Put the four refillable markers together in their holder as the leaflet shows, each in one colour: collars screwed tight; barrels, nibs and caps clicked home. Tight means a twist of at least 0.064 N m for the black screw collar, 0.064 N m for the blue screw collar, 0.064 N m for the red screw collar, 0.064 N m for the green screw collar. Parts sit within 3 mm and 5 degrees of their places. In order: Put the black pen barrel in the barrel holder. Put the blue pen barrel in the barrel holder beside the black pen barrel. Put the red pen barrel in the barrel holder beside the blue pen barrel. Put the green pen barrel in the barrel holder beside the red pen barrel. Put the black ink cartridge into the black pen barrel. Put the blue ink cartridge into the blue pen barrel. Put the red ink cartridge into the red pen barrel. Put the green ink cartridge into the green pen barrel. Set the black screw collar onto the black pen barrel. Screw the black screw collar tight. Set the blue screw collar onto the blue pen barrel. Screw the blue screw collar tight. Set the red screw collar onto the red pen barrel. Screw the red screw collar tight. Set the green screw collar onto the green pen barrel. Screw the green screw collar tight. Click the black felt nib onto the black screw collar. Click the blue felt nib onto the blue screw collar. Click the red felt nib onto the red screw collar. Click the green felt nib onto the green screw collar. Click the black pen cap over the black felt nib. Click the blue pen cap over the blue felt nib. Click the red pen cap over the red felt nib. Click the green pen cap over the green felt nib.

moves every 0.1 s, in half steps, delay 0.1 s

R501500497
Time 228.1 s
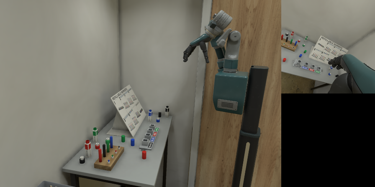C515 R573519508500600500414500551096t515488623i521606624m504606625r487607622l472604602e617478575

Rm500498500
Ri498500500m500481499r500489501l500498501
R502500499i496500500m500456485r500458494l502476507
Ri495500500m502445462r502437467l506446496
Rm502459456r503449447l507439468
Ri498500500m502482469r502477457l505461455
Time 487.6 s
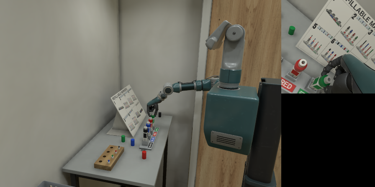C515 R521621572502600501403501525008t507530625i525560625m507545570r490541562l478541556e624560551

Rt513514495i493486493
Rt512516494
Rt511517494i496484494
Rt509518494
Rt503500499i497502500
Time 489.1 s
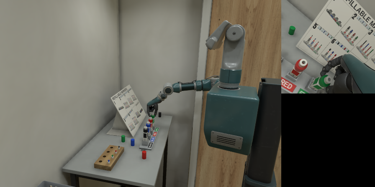C515 R521621572502600501403501525002t502534624i530557625m507545570r490541562l478541556e624560551

Rt514509499i493487495
Ri493488495
Rt514509498i492487494
Rt514511496
Rt513513495i493486493
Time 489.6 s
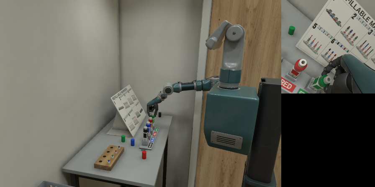C515 R521621572502600501403501525008t508530625i525560626m507545570r490541562l478541556e624560551

Rt513515494i494485493
Ri495485494
Rt510518494
hold
Rt503498500i498503500
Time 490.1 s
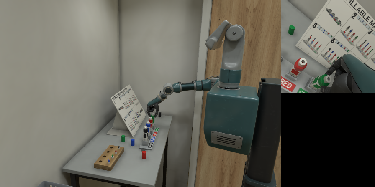C515 R522621572502600501403501525011t515527624i517562625m507545570r490541562l478541556e625560551

Rt502495500i498506500
Rt500496500i499505500
Rt494498500i506503500
Rt486503500i512498500
Rt484507500i515494500
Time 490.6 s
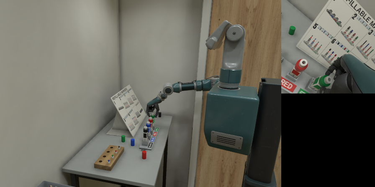C515 R521621572502600501403501525018t510523624i522567625m507545570r490541562l478541556e624560551

Rt489508500i510492500
Rt499510499i502490498
Rt508514498i494486496
Rt512516497i491484494
Rt513509499i492487496
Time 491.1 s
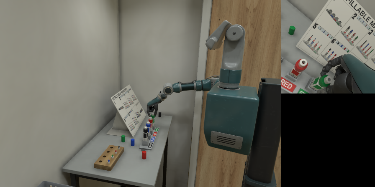C515 R521621572502600501403501525002t502535624i529557625m507545570r490541562l478541556e624560551

Rt514509499
Rt514509498i493487494
Rt513511497i493487494
Rt513513496i493486493
Rt513514495i493486493
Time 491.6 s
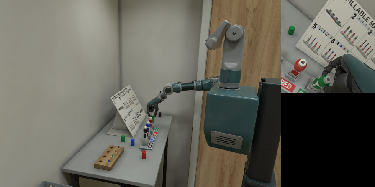C515 R521621572502600501403501525008t508530625i524560625m507545570r490541562l478541556e625560551

hold
Rt511517494i496485494
Rt509518494
Rt504499499i498502500
Rt502496500i500505501
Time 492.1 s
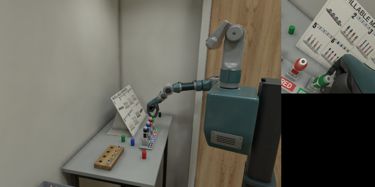C515 R522621572502600501403501525012t516527624i515562625m507545570r490541562l478541556e625560551

Ri499506500
R500498496t496498500i504504500
Rt489501500i510500500
Rt484505500i515495500
Rt486507500i513492500
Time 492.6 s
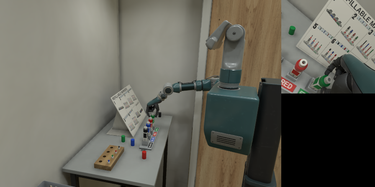C515 R521621572502600501403501525016t507525625i525566625m507545570r490541562l478541556e624560551

Rt494509499i505491499
Rt505513499i496488497
Rt511516498i491484495
Rt514510499i492487496
hold
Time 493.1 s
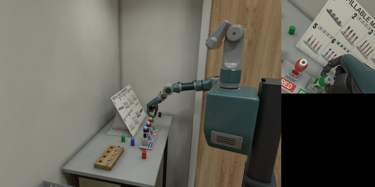C515 R521621572502600501403501525003t503534624i529557625m507545570r490541562l478541556e624560551

Rt513509498i493488495
Rt513511497i493487494
Rt513512496i493486493
Rt513514495i494486493
Ri494485494
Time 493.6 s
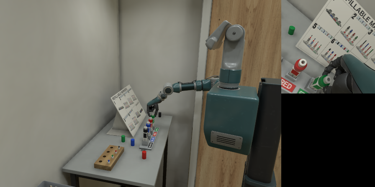C515 R521621572502600501403501525010t510528625i522561625m507545570r490541562l478541556e625560551

Rt511517494
Rt510518494
Rt504500499i498501500
Rt502497500i498504500
Rt502496500i499506500
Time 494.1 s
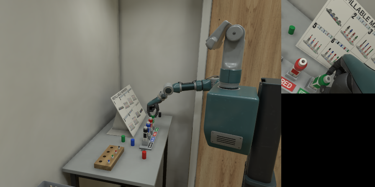C515 R521621572502600501403501525014t516525624i515563625m507545570r490541562l478541556e625560551

Rt498497500i501504500
Rt492499500i508501500
Rt485504500i513496500
Rt485508500i515493500
Rt491509499i509492499
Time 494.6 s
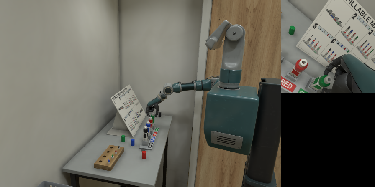C515 R521621572502600501403501525011t501528625i530562625m507545570r490541562l478541556e624560551

Rt501511499i500490498
Rt509514499i492486496
Rt512515498i491484495
Rt514509499i493487496
Ri493488495
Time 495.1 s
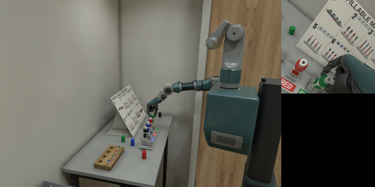C515 R521621572502600501403501525002t503534624i529557625m507545570r490541562l478541556e624560551

Rt513510498i492487494
Rt513511496
Rt513513495i494486493
Ri494486493
Rt512516495i494485494
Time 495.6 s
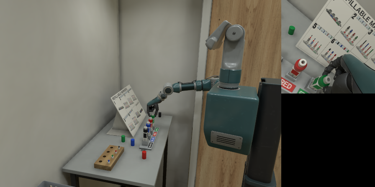C515 R521621572502600501403501525010t510528624i522561625m507545570r490541562l478541556e625560551

Rt511517494
hold
Rt503499499i499503500
Rt502496500i499506500
Rt500496500
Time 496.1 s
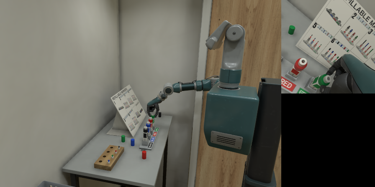C515 R521621572502600501403501525016t517524624i515565625m507545570r490541562l478541556e625560551

Rt495498500i505503500
R501500497t487502500i511498500
Rt484506500i515494500
Rt488508500i512492500
Rt497510500i504491499
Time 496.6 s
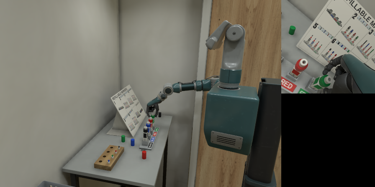C515 R521621572502600501403501525011t501528624i530562625m507545570r490541562l478541556e624560551

Rt507513499i495487497
Rt512515498i491484495
Rt514510499i492487495
hold
R501498497t513509498i492487494
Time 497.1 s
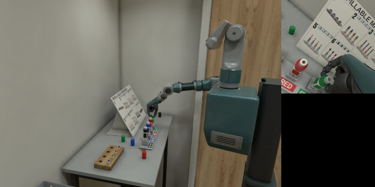C515 R521621572502600501403501525004t505532625i529558626m507545570r490541562l478541556e625560551

Rt513511497
Rt513512495i492486493
Rt513514495i493486493
Rt513516494i494485493
Ri496485494
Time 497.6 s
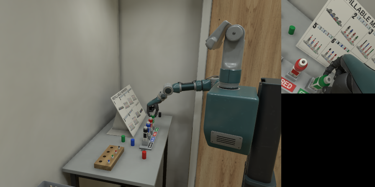C515 R521622572502600501403501525011t513527625i519561625m507545570r490541562l478541556e625560551

Rt509518494
Rt503500499i498502500
Rt501497499i499505500
Rt501496499i499505500
Rt497497500i502504500
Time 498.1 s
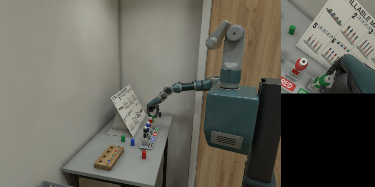C515 R521621572502600501403501525017t516524624i515565625m507545570r490541562l478541556e625560551

Rt490500500i509500500
Rt485505500i515496500
Rt485508500i514493500
Rt493509500i507492499
Rt503512500i498488498
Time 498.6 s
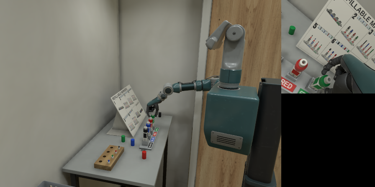C515 R521621572502600501403501525009t499529624i531561625m507545570r490541562l478541556e624560551

Rt511515499i492485496
Rt512515498i491484495
Rt513509499i492488496
Rt514509498i493488495
Rt514509497i493487494
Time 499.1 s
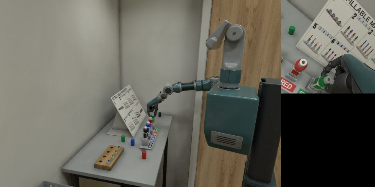C515 R521621572501600501403501525005t505532625i527559626m507545570r490541562l478541556e624560551

Rt513511496
Rt513513495i493486493
Rt513515495
Ri495485494
Rt511518494i498485494
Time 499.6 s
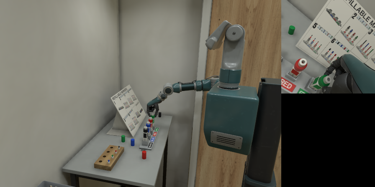C515 R521621572502600501403501525011t512527625i518561625m507545570r490541562l478541556e625560551

hold
Rt503498499i498504500
Rt501496499i499506500
Rt499496500i500506500
Rt493498500i506503500
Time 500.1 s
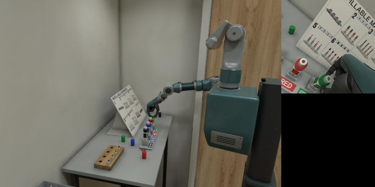C515 R521621572502600501403501525017t516524624i515566625m507545570r490541562l478541556e625560551

Rt487503500i513498500
R502500499t484507500i515493500
Rt489509500i510492500
Rt499510500i502490499
Rt509514499i494486497
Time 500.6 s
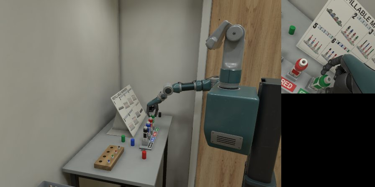C515 R521622572502600501403501525006t500531624i531559625m507545570r490541562l478541556e624561551

Rt513515498i491484495
Rt513509499i492487495
Rt513509499
Rt513509498i493487494
Rt513511497i493487494
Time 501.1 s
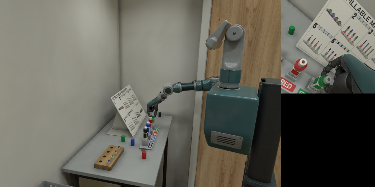C515 R521621572501600501403501525005t506532625i527559626m507545570r490541562l478541556e625560551

Rt513512495i492486493
Rt513514495
Rt513515495i495485494
Rt511517494
Rt510518494
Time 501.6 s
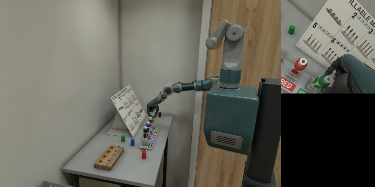C515 R522622572502600501403501525011t514527625i518561625m507545570r490541562l478541556e625560551

Rt504499499i498502500
Rt502496500i498505500
Rt501496500i498506500
Rt496498500i503504500
Rt489501500i510500500
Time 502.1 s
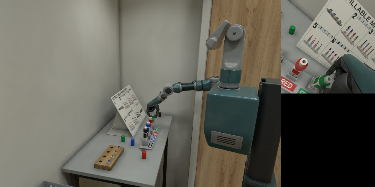C515 R521621572502600501403501525018t516523624i516567625m507545570r490541562l478541556e625560551

Rt484505500i515495500
Rt486508500i513492500
Rt494509500i505491499
Rt505513499i496487497
Rt512516498i491484495
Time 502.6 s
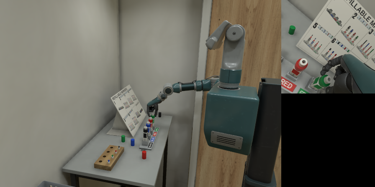C515 R521622572502600501403501525003t501533624i530558625m507545570r490541562l478541556e624561551

Rt514510499i492487496
Rt514508499i493488495
Rt513509498
Rt513511497i494487494
Rt513512496i493486494
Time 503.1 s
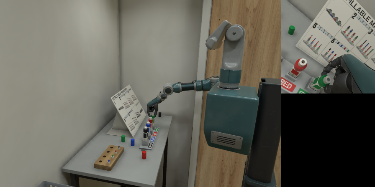C515 R521621572502600501403501525006t506531625i526559625m507545570r490541562l478541556e625560551

Rt513513495i493486493
Rt513514494i494485493
Rt512516494i496485493
Ri497485494
Rt504500500i497502500
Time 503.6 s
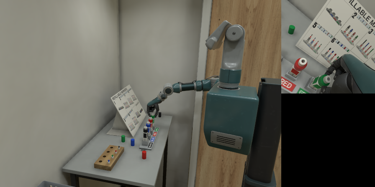C515 R522622573502600501403501525011t515527624i516561625m507545570r490541562l478541556e625560551

Rt502498500i498504501
Rt501496500i499506501
Rt499497500i502504500
Rt492499500i508501500
R501500497t486504500i514497500
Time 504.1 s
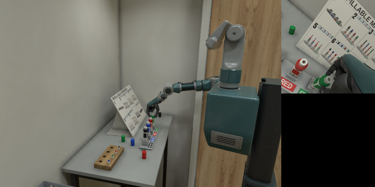C515 R521621572502600501403501525018t514523624i518567625m507545570r490541562l478541556e624560551

Rt484507500i514493500
Rt491509499i509492499
Rt501511499i499489498
Rt510515498i493486496
Rt513515498i491484495
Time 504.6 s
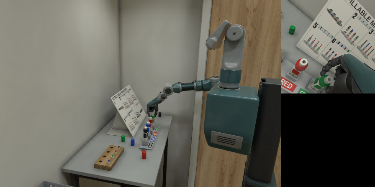C515 R521622572502600501403501525002t502534624i530557625m507545570r490541562l478541556e624561551

Rt514509499i493488495
Ri492488495
Rt513509498i492487494
Rt513511497i493487494
Rt513513495i494486493
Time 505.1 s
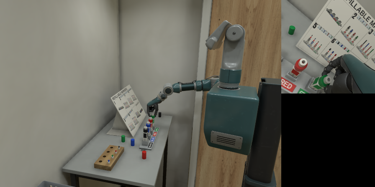C515 R521622572502600501403501525007t506531625i525559626m507545570r490541562l478541556e625561551

Rt514514495i494486494
Rt513516495i495485494
Rt511517494i496485494
Rt510518494
Rt504499499i498503500
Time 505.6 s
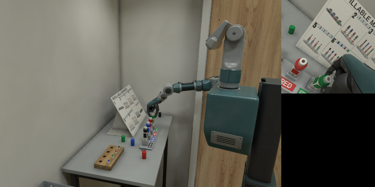C515 R522622572502600501403501525011t515527624i515561625m507545570r490541562l478541556e625561551

Rt502496499i499506500
Rt500496500
Rt495498500i505503500
Rt488502500i512499500
Rt484506500i515494500
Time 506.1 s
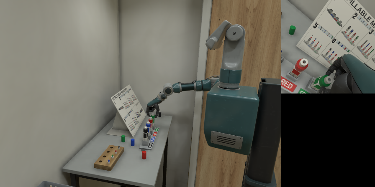C515 R521622572502600501403501525018t511523624i521567625m507545570r490541562l478541556e624561551

Rt487508500i511492500
Rt496510500i503491499
Rt506513499i495487497
Rt512516498i491484495
Rt514509499i493487496
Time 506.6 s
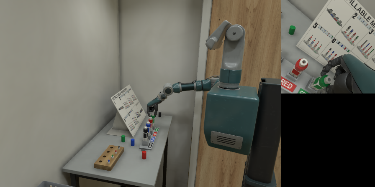C515 R521622572502600501403501525002t502534624i528557625m507545570r490541562l478541556e624561551

hold
Rt514509498i494487494
Rt513511497i492487494
Rt513512496i492486493
Rt513513495i493486493
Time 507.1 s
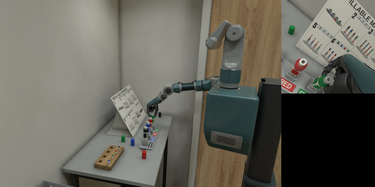C515 R521622572502600501403501525008t507530625i524560626m507545570r490541562l478541556e625561551

Rt513515494i495485493
Rt512517494i496485494
hold
Rt504500500i497502500
Rt503497500i498505500
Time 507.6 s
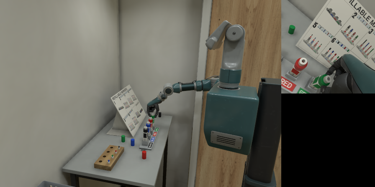C515 R522622572502600501403501525013t515526624i516563625m507545570r490541562l478541556e625561551

Rt502496500i499506500
Rt498497500i502504500
Rt490500500i509500500
Rt485504500i514495500
Rt485508500i514492500
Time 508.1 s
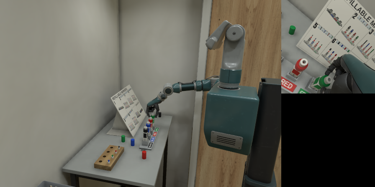C515 R521622572502600501403501525017t507524625i524566625m507545570r490541562l478541556e624561551

Rt493509499i507492499
Rt503512499i498489498
Rt511515498i492485496
Rt512515498i491484495
Rt513509499i493488495
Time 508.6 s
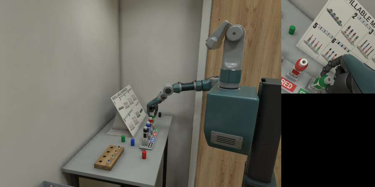C515 R521622572502600501403501525002t502535624i529557625m507545570r490541562l478541556e624561551

Rt514509498
Ri493487494
Rt513511496i492487493
R501500495t513512495
Rt514514495i494486494
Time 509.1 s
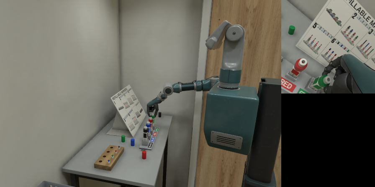C515 R521622572502600501403501525009t509529624i522561625m507545570r490541562l478541556e625561551

Ri496485495
Rt511517495
hold
Rt503498500i497503500
Rt502495500i497506500
